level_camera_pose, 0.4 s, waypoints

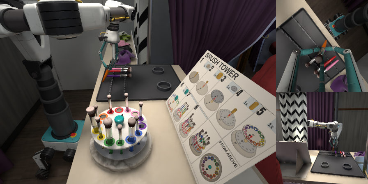R -165 359 803, -18 98 -1, -42 -6 91, 20, tips 0 -15 200, 17 10 200, -13 7 200. Base. Camera 466, 0 56 83, 100 0 0
R459590451482598499458494591020t500500500i500500500m500500500 B500500500

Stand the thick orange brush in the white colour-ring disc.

R457589451481598499459493591020t500502499i502501499m502499499
